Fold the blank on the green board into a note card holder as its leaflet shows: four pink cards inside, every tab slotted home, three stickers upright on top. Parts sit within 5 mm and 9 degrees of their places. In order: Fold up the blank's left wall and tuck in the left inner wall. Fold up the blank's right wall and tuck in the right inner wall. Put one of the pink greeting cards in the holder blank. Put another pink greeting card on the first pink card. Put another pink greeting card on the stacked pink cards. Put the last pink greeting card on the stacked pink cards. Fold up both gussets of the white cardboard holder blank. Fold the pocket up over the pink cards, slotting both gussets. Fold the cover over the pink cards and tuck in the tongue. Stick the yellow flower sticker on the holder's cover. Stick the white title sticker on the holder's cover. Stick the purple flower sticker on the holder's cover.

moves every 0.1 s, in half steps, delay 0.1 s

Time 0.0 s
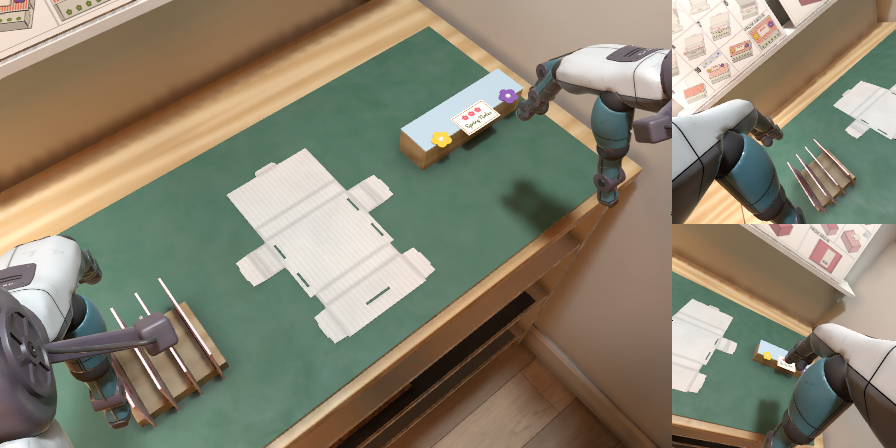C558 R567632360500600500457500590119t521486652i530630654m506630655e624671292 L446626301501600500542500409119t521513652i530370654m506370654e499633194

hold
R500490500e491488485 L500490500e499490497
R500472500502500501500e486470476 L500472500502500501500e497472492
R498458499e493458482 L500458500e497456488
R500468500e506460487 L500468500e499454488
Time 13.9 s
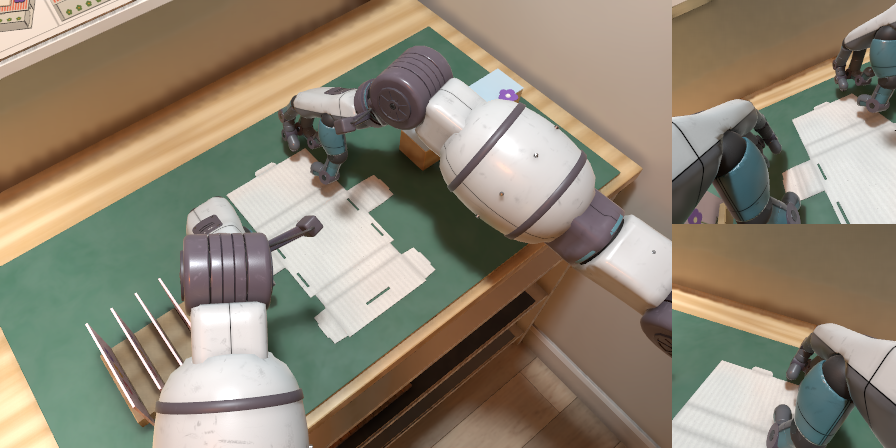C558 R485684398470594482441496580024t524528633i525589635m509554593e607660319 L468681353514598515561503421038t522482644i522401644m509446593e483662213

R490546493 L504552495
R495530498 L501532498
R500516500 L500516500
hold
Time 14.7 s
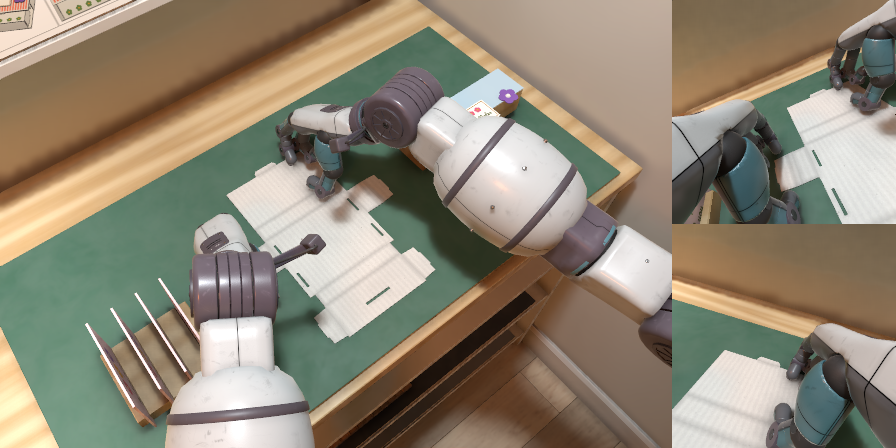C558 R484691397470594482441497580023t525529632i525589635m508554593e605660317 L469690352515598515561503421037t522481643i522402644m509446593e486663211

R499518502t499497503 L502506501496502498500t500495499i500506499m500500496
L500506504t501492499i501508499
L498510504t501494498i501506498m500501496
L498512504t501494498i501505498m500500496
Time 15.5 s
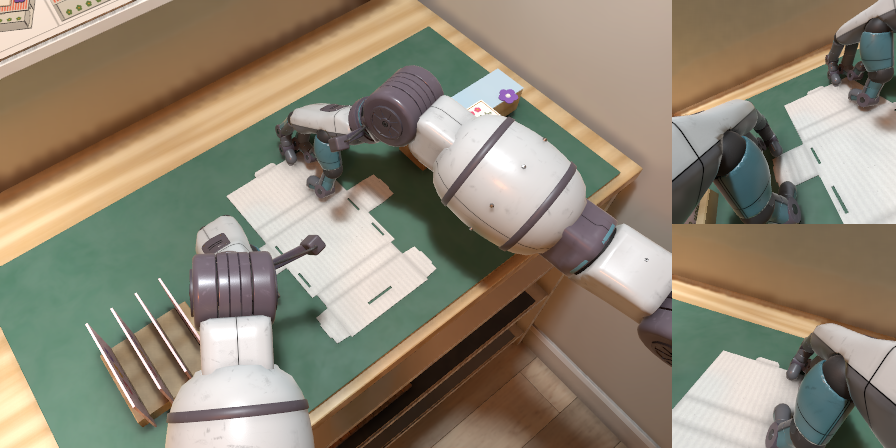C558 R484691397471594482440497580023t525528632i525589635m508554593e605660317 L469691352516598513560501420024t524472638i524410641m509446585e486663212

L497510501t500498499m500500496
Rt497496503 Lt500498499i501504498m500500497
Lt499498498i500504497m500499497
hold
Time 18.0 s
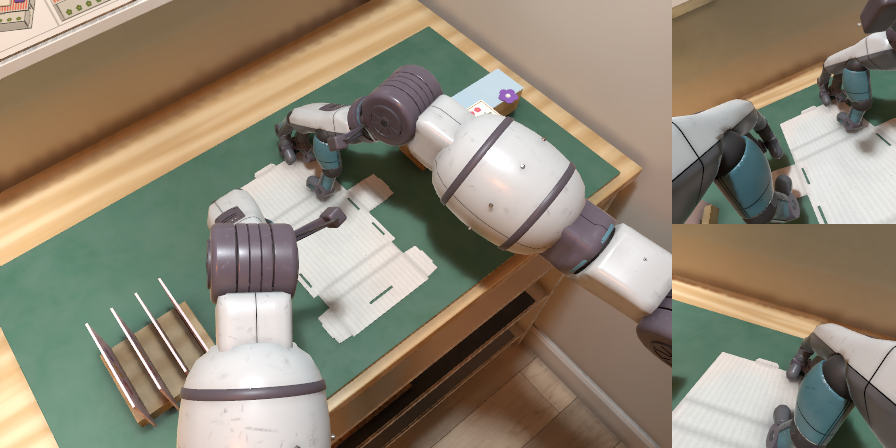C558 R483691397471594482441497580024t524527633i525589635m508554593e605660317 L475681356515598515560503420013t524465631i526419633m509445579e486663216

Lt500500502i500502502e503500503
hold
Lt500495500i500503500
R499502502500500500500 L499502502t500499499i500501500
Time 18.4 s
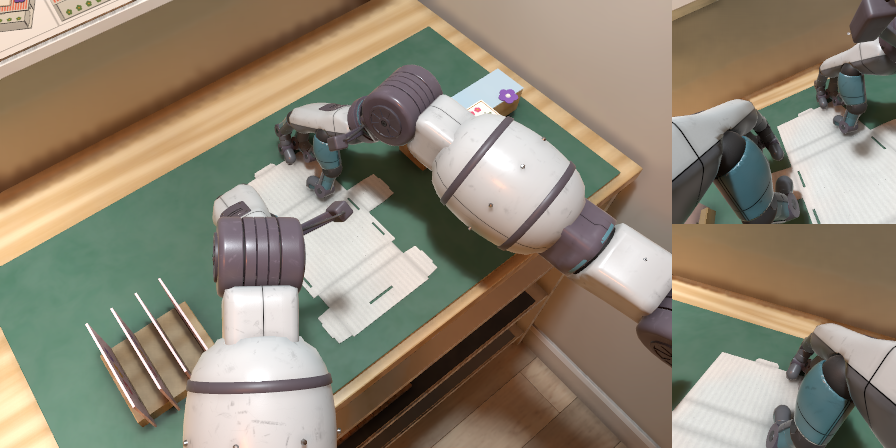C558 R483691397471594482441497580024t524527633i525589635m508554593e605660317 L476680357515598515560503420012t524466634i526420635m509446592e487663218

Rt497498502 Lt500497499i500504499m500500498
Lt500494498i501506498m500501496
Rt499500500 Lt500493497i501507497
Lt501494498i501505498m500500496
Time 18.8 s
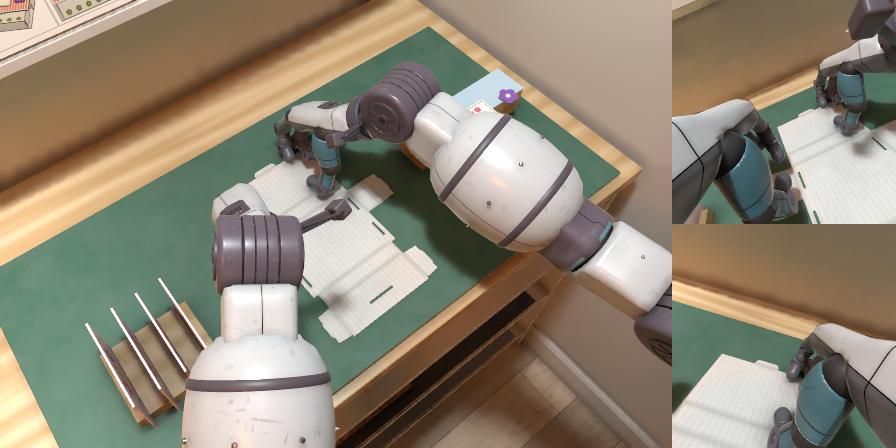C558 R483690397471594482441497580026t522525635i525589635m508554593e605660318 L476680358515598515560503420005t524461632i527425634m509446590e487663218

R503512499t500501500 Lt500502502i499496502m500500503
R505520498t500501500 L501506503i499494503m500500503
R506524496502502501500t500501500 L501506503500498500500t500507502i499492502m500500504
L502506501t500508501i499492500m500499502
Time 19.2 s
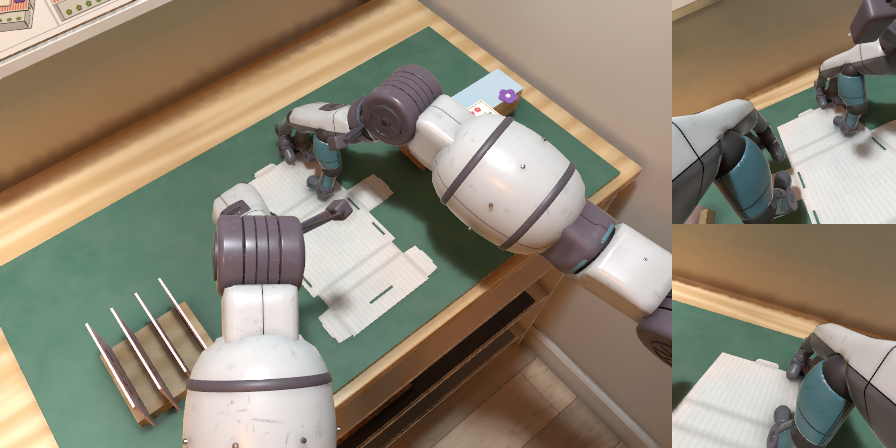C558 R484691397471594482441497581024t524527633i525589635m508554593e605660317 L476680358515598515560503420006t524461633i526423635m509446591e487662218

R501522498500500500500 Lt500510501i499491500
Lt500510500i499490500
Lt499510502i498490503
Rt498498502
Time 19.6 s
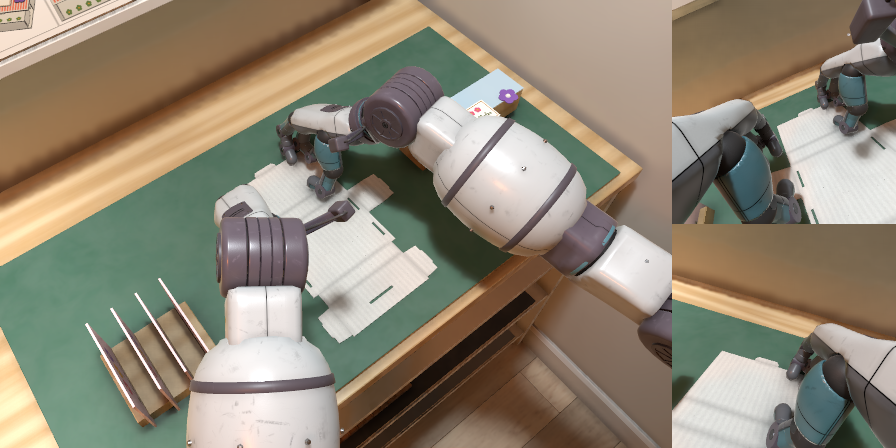C558 R484691397471594482441497581023t524528632i525589635m508554593e605660317 L477680357515598515561503421023t524472634i525412635m509445592e488663218

Lt500504502i499496502
Lt500502501
Rt498497503 L497500503498514504500t500500499i500501500
R501520498 L491498500496540509500t500497499i500503500m500500499
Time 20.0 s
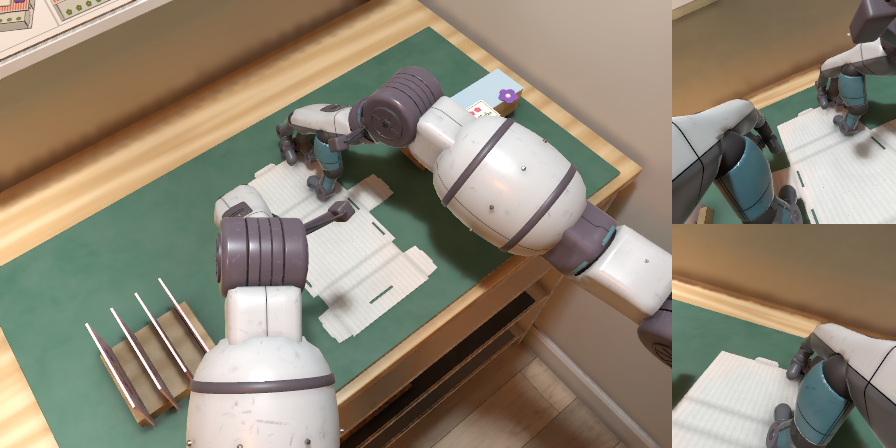C558 R484691397471594482441497581023t524528632i525589635m508554593e605660317 L477680357515598515560503420031t524477636i524406638m509445593e488663218

L484498497494560513500t500498497i500502497m500500501
L483496495494566513500t500498500i500501500m499500500
Rt498496503 L485496495495568511500t500501499i500498499m500500501
L486496496495568511500t500501501i500499500
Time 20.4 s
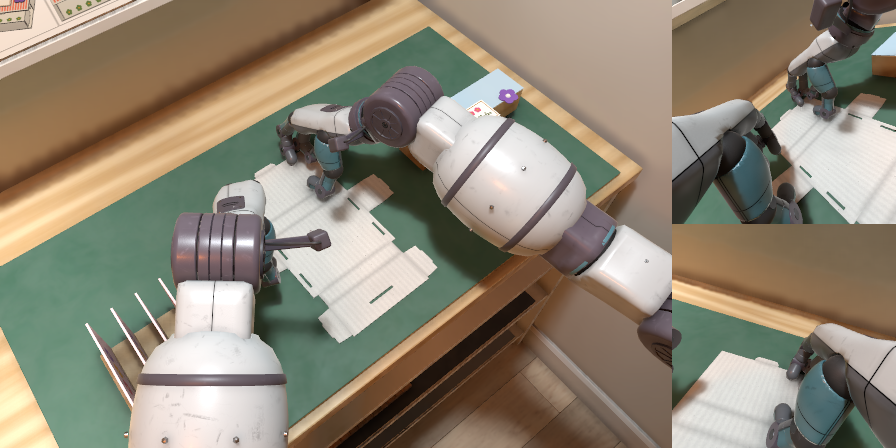C558 R484691397471594482441497581023t524529632i525589635m508554593e605660317 L474680356509599506521504402028t524475634i524408637m508446593e474655216

L485498495495568511500t500499500i500502499m500500499
L486500496496568509500t500500499i500500498m499500500
Rt497495503 L488504497498570505500t500497499i500503499m499500500
L495510498499570502500t500499499i500501499
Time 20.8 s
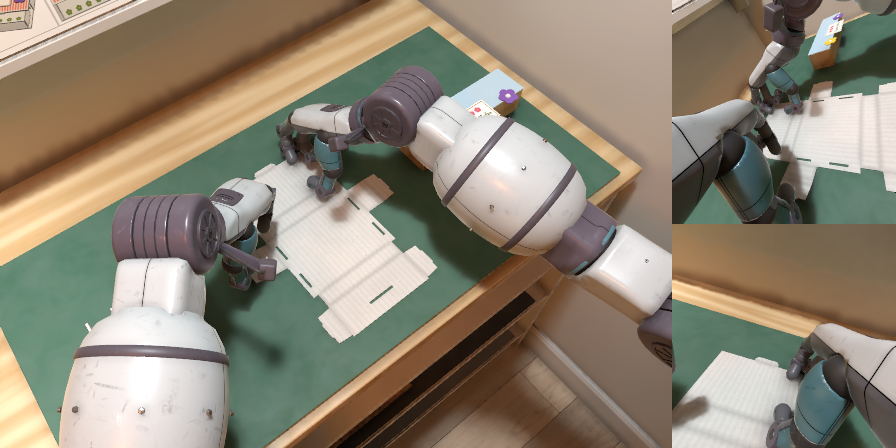C558 R484691397471594482441497581023t525528633i525589635m508554593e605660317 L472679354501600501471501404027t524475634i525408635m508445592e461645218

L496514498498568499500i500501500m501500500
L496520500498564499500
L497528501498554499500t500498500i500503500m501500499
L499542502498538499500t500499500i500501500m500500501
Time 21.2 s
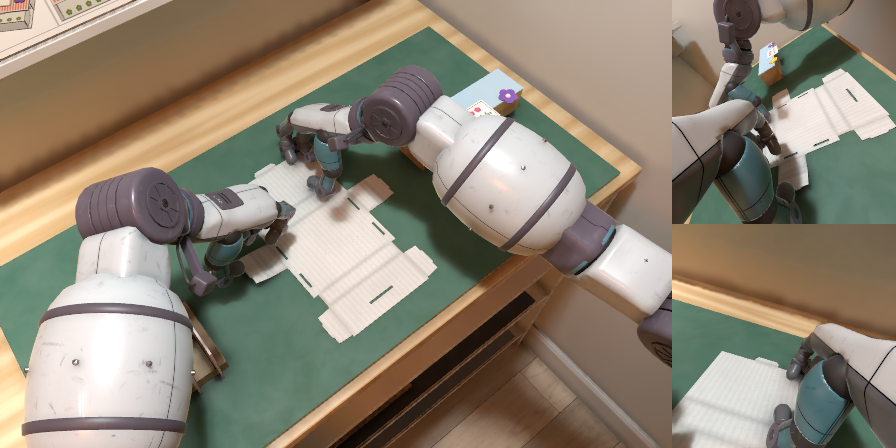C558 R484691397471594482441497581023t524528633i525589635m508554593e605660317 L471683354499600501429500429026t524474633i525410635m509445593e456637226

L499542502498522499500m499500500
L497524501t501496499i501503499m500500499
Lt500498500i500502500m500501500
Rt497495502 Li500503500m500500499
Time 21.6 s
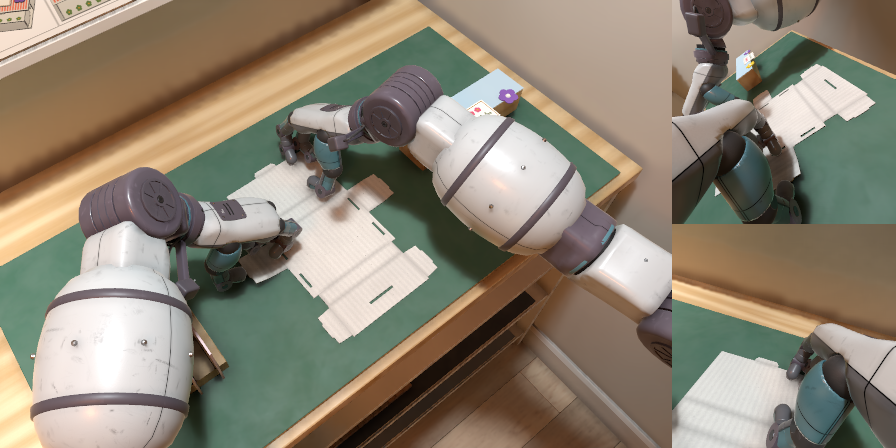C558 R484691397471594482441498581024t524528633i525589635m508554593e605660317 L471689354500600500420500440022t524471633i525412634m508445592e457637231

Lt500501501i500500501m500500501
hold
Rt498495502 Li500499500
Rt499499501i500498499m500500499 L498504504
Rt500502500i500495499m500500496
Rt500504500i501494498
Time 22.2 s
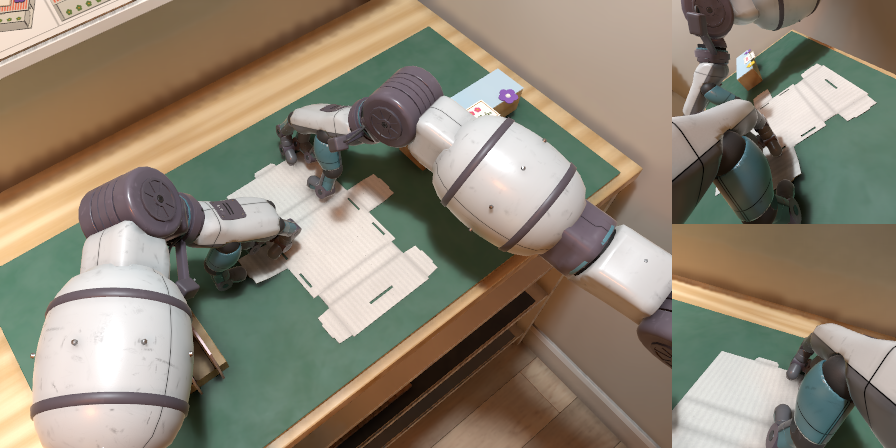C558 R484691397471594482441497581023t524528632i525588634m509554593e605660317 L471689354500600500420500440022t524471634i525413635m509446593e457637231

Rt500504501m500500496
Ri500499500m500500496
Rt499497503i499506502m500500504 L497504501501500498500
R497518501t498496503i499506502e509500500 L495506498505498493500
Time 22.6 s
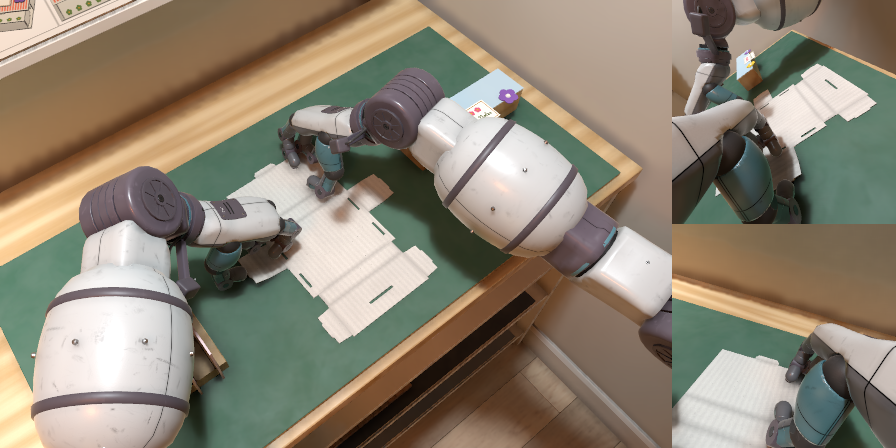C558 R484691396471594482441497581018t526531631i526583633m509554587e606661316 L471689354500600500420500440022t524471634i525413635m509446593e457637231

R497520501t498495503e515498506 L489510491508496488500
Rt498495504 L491512490511496485500
Ri499502501 L495516496511498485500
R501522498t497496504 L502512505
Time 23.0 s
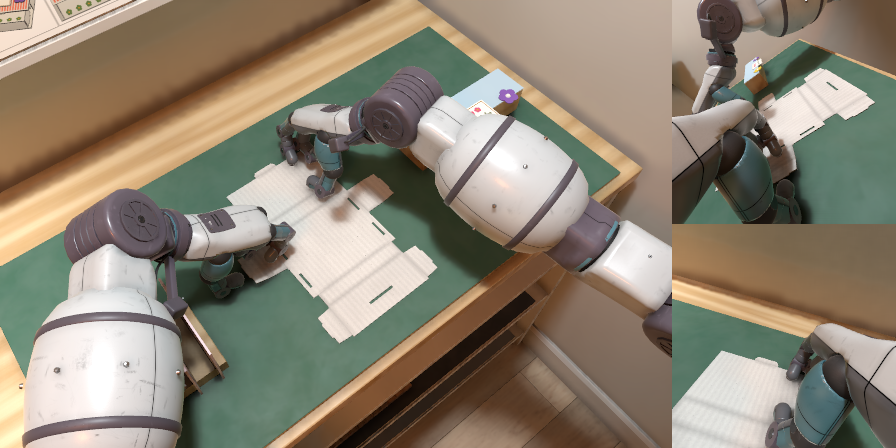C558 R484691397471594482441497581022t525529632i525588635m509554593e607660318 L470690352508599507422511438022t524471634i525413635m509446593e458639227

Rt497495504i499502501 L508506512
Ri500502501 L512504512500500500500
Rt497495504 L512502512t500499499i500501500
L510498511498500504500t500497499i500502499m500500499
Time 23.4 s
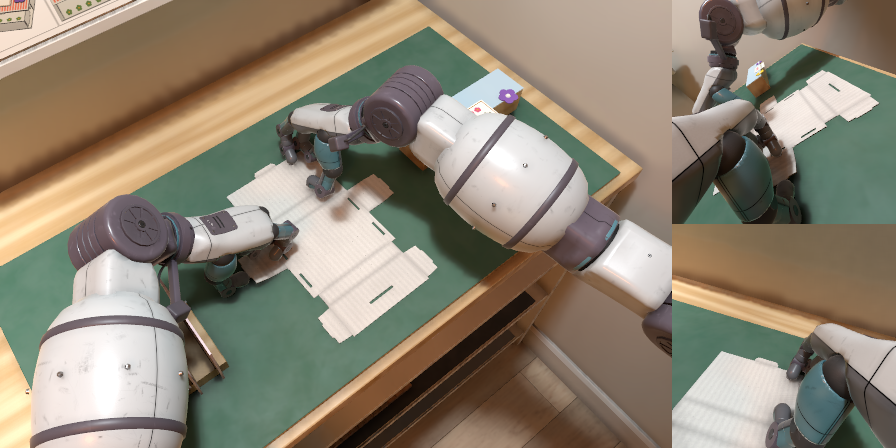C558 R484691397471594482441497581023t525529633i525589635m509554593e607660319 L472691354511599508422513438022t524472634i525413635m509446593e460641227

Rt496494504 L509492510494500508500t500495499i500504499m500500496
L506488507490500513500t501493498i501506498
L502488505486500516500t501493498i501506498m500500496
Rt496494503 L500492504491500511500i501505499m500500496
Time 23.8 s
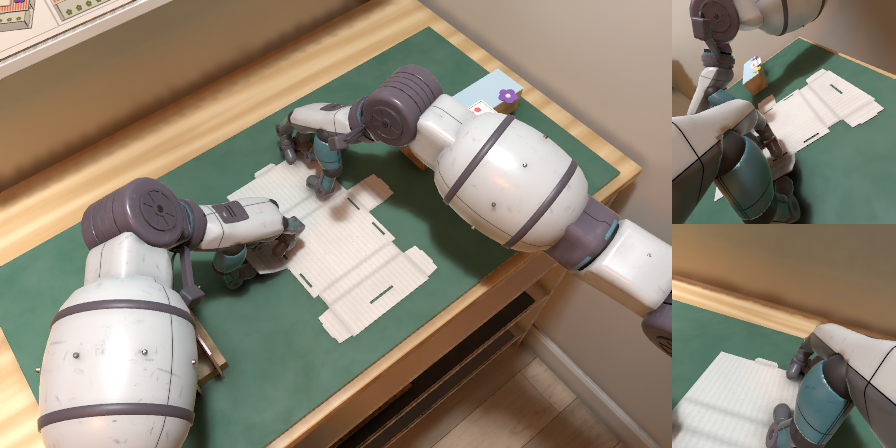C558 R484691397471594482441497581024t525528633i525590636m509554593e607659319 L473689355503600503422505438014t524466632i526418633m509446589e459639229

L498498504496500505500t499504501i499496502m500500504
Rt496493503 Lt499507503
Ri499500500 Lt499507503
Lt500503501
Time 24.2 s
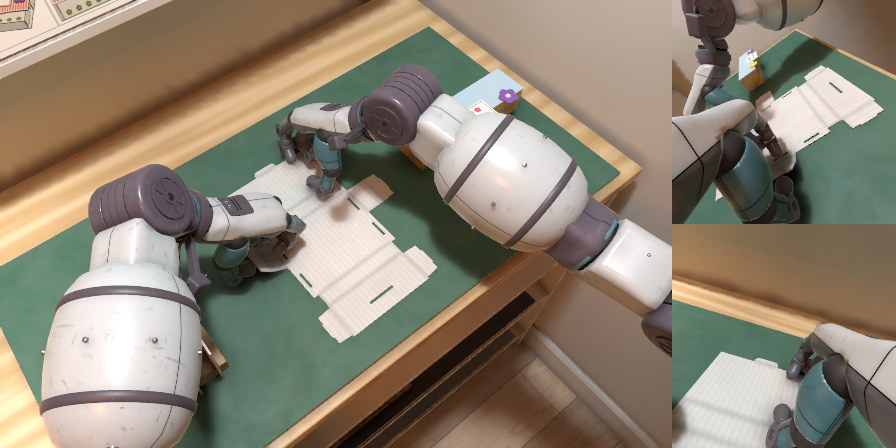C558 R484691397471594482441497581024t525528633i525590636m509554593e607659319 L473689355500600500422500438017t524469633i525416635m509446592e458637231

Rt495493503 Lt500499499
Lt500499499
L502496505t500496499i500503500
Ri500499500 L508490508i500503499m500500499
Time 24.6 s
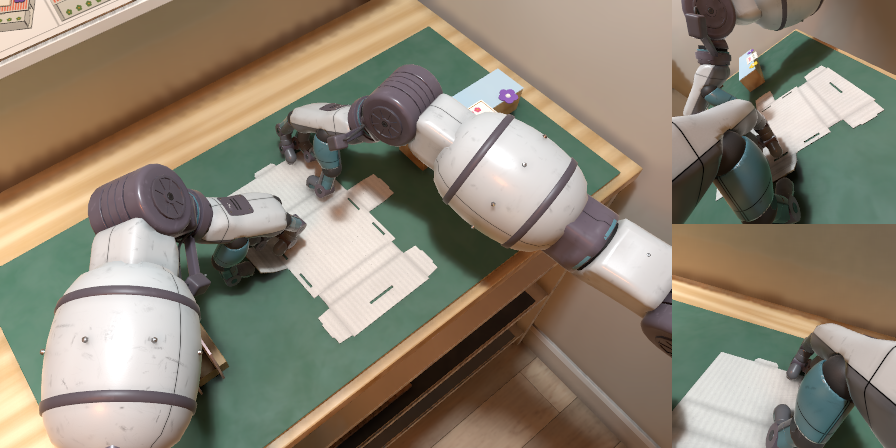C558 R484691397471594482441497581024t524528633i525590635m509554593e606659319 L473688355500600500422500438018t524469633i525415635m509446593e458637231

L509484509t501492498i501507498m500500496
L508484508t501488496i502511495
L507486505m500500496
L507490499t501491497i501508497m500500496
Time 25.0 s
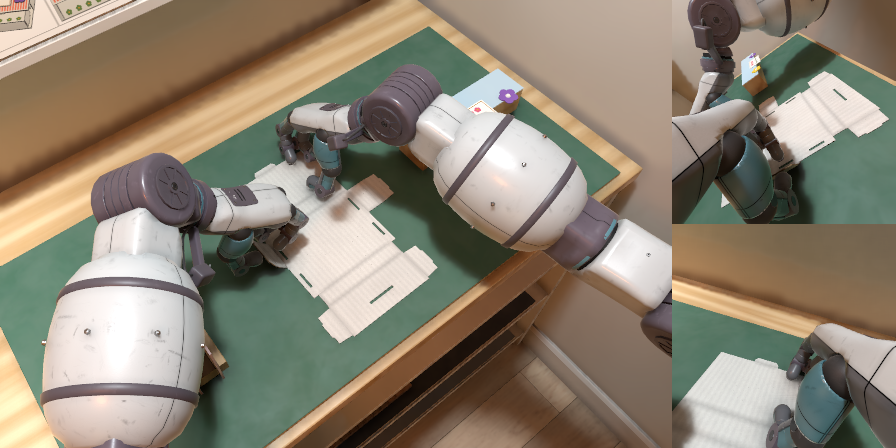C558 R484691397471594482441498581024t524528633i525589635m509554593e606659319 L475685356500600500422500438004t525460631i527425632m509446589e458637232

Rt495493502 L504494495t500498499i500501500m500500496
Lt500498499i500501500m500500496
Rt496494502 Lt500498499i500501500m500500496
Rt496494501 Lt501490497i502510498m500500496
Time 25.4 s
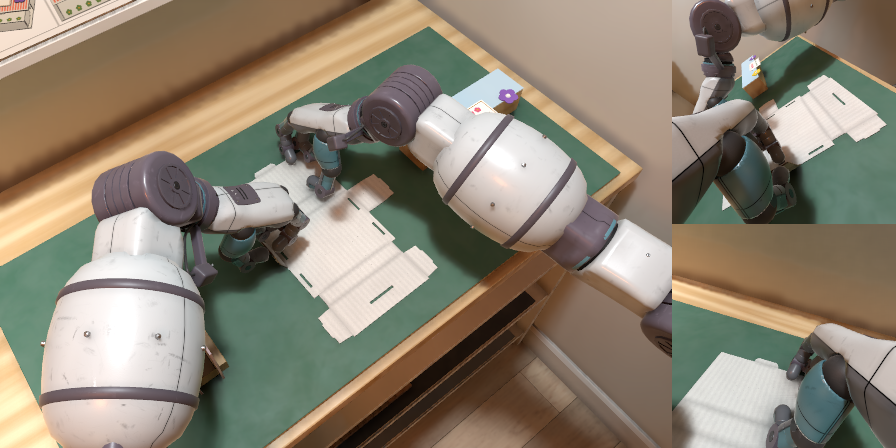C558 R484691397471594482441497581024t524527632i525589635m509554593e606659319 L476683355500600500422500438000t525455629i528428630m509445584e458637232

Rt496495501 Lt501490497m500500496
Lt501490498i501509498
Rt496495501i500501500 Lt501490497i501510496m500499498
Rt496495500 Lt501489497i501511496
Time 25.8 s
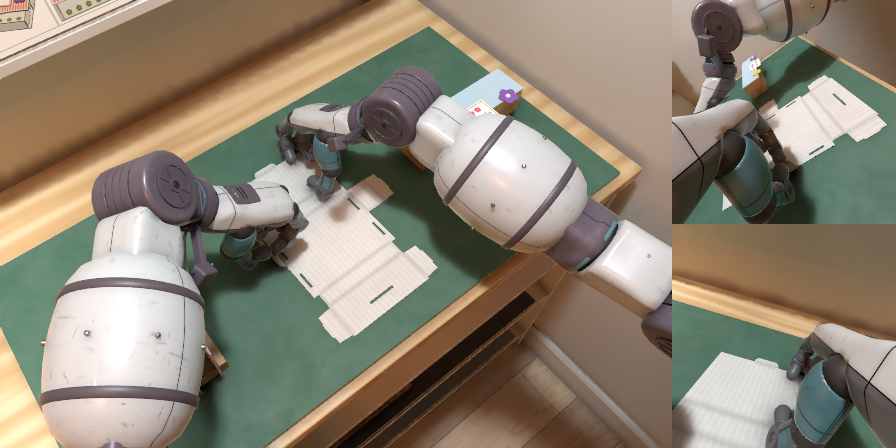C558 R484691397471594482441497581025t524527632i525589635m509554593e607660318 L476683356500600500422500438000t525451629i528432632m509445580e458637232

L499504502492500508500t501489496i502512495m500499499
L497508501482500521500t501488495i502512494
Rt497494501 L497510501475500531500t502487494i503513493
R503522497t497493501 L496512500474500534500t502486493
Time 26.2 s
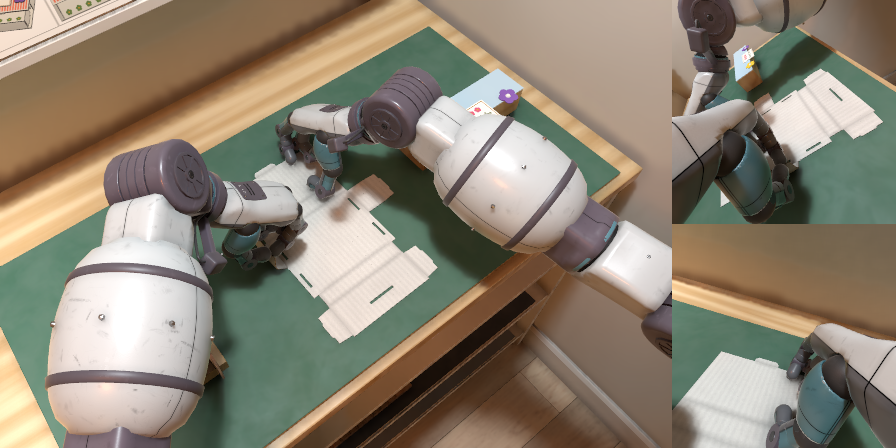C558 R484691397471594482441497581024t524527631i525589634m509554593e607660318 L475684355490599492422487438000t525451631i528433634m509444579e457635234

L496514500472500534500
Rt496492501i499501501 L496514500473500532500t502487493
Rt496491502 L497510501481500524500t501494497i501507496
Rt495490502i499501502 L497504501490500513500t500501500i500501500
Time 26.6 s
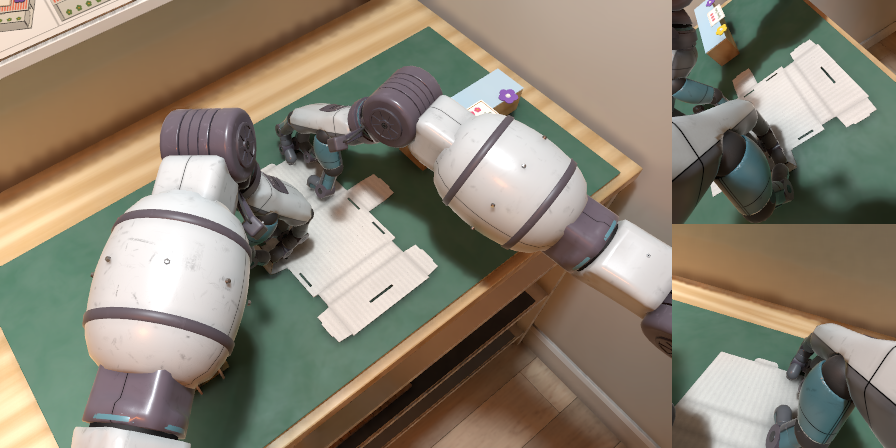C558 R484691397471594482441497581025t524526631i525589634m509554593e607660318 L474686354467591474429458444000t525450632i528432635m509444579e458629245

Rt496491501 Li500499500
Rt497490501 Lt500501500
Rt498492501 Lt500501499i500499499
Rt500492501 Lt500502499i500499499
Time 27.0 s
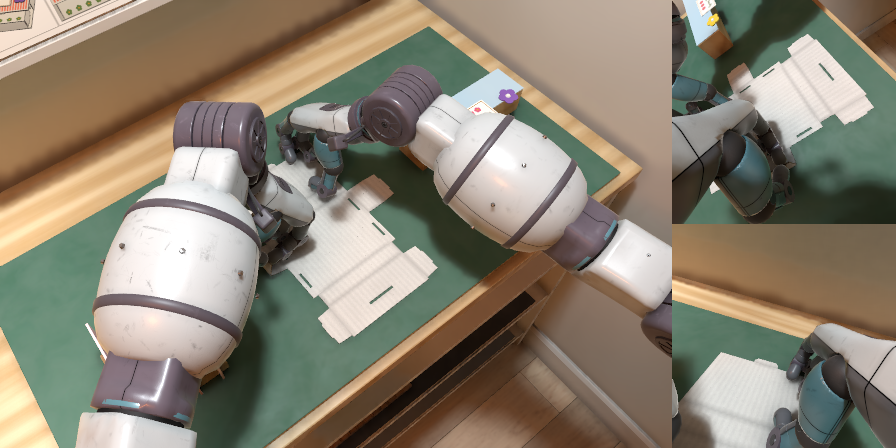C558 R484691397471594482441497581028t523523632i525589636m509554593e606659319 L473686353464589471430454445000t525452632i527431635m509444579e458627247

Lt500506500i499494500m500500501
Rt502492500i500501500 Lt500512502i499490501m500501507
Rt503492501 Lt500512502i499492501m500500507
Lt499507501m500500507
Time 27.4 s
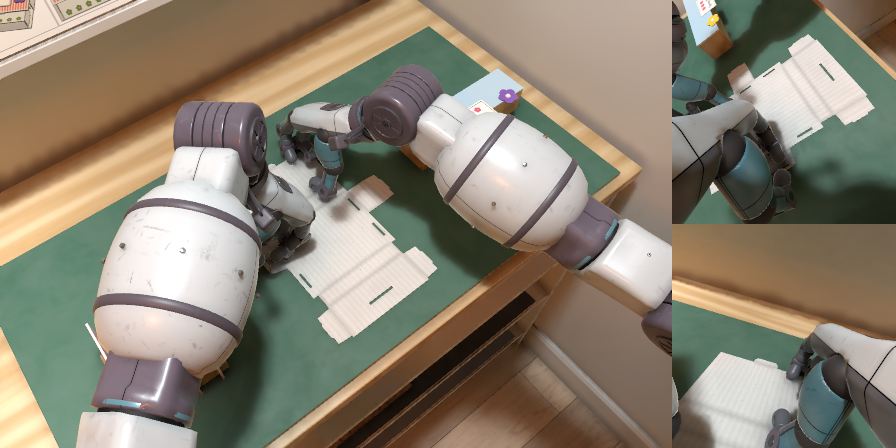C558 R484691397471594482441497581029t525522632i525589635m509554593e607659319 L473686354464589472430454445006t525460633i527424635m509445583e458628247

Rt503493500 Lt500501500m500500507
Lt500499500i500498500m500501506
Rt502493500 L497506503504500495500t500501500i499497500m500501505
L494512508510500487500t500499500i500499500
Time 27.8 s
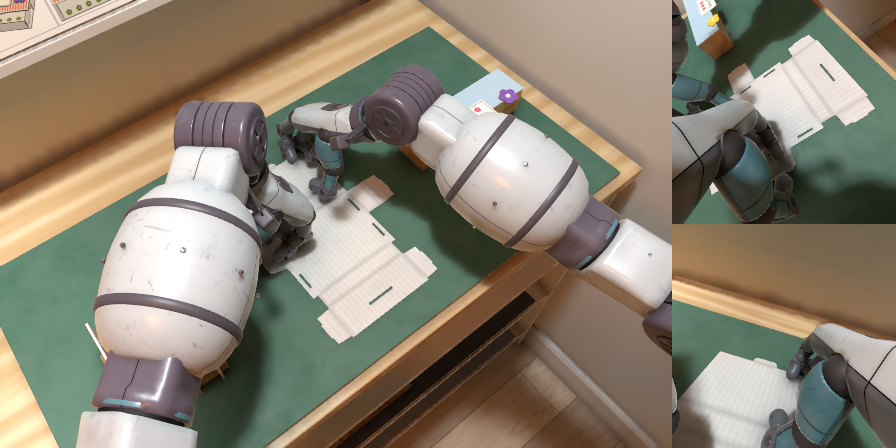C558 R484691397471594482441497581031t528520633i525589635m509554593e607659319 L473686354465589472430455445011t524464633i526420635m509446591e458628247

L495516507520502474500t500502500i500498500
L498514504531502459500t500502500i500498500
L496508500527500464500t500502500
L496504500514498482500
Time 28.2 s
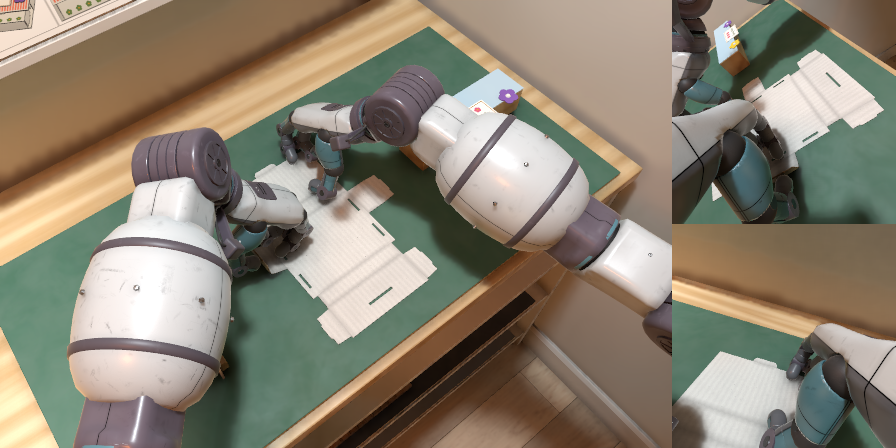C558 R484691397470594482441497581032t529519633i525589635m509554593e607660319 L474689355485598488423480440014t524466633i526418635m509446593e458632240

Ri499501501
hold
hold
hold
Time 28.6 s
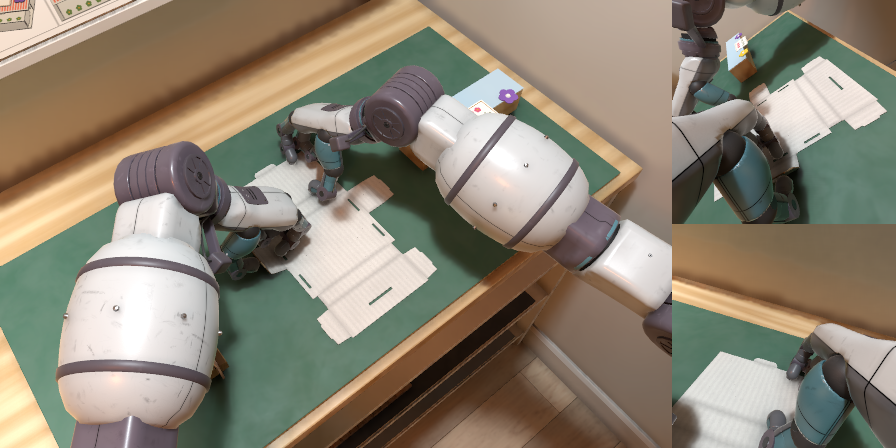C558 R484691397470594482441497581033t529518633i525589635m509554593e607660319 L474689356489599491422486439014t524466633i526417635m509446593e458635236

hold
L500504500
Rt500496500
hold
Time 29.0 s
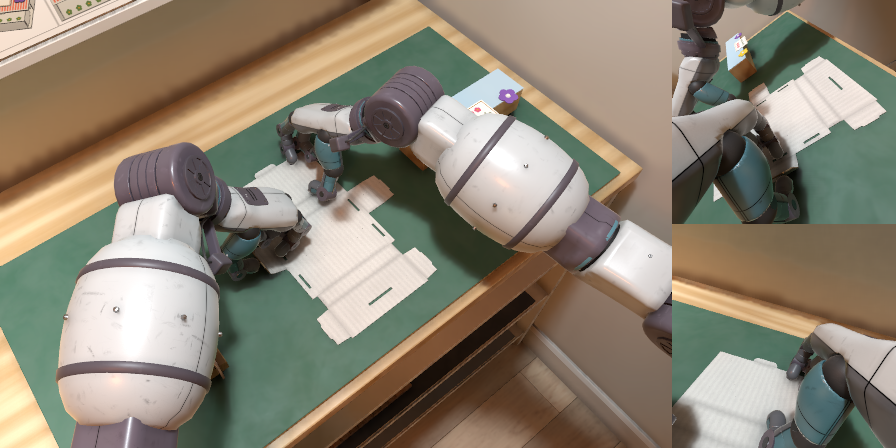C558 R484691397470594482441496581034t529518633i525589635m509554593e607660318 L474689355489599491422486439014t524466633i526417635m509446593e458635236

hold
L500504504510502487500t500498500i500502500
L504504506517504477500t500498499i500502499
Ri499502501 L505504504513502482500t500499500i500501500
L506498507504500495500t500496500i500503500
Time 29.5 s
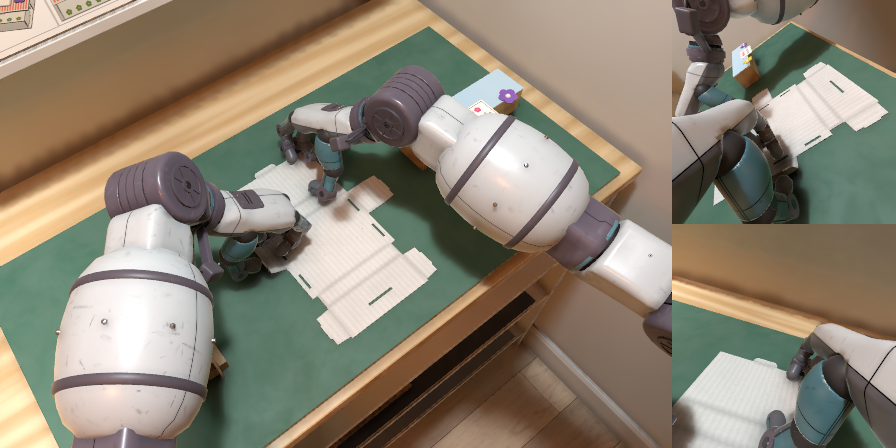C558 R484691397470594482441497581034t529518633i525589635m509554593e607660319 L475689356497600497421496439013t524465633i526419635m509446593e459637234

L503500508495500507500t500501501i500504501
L501500507490500513500i501505500
L500502504491500509500t500502500i501505500
Li501505500
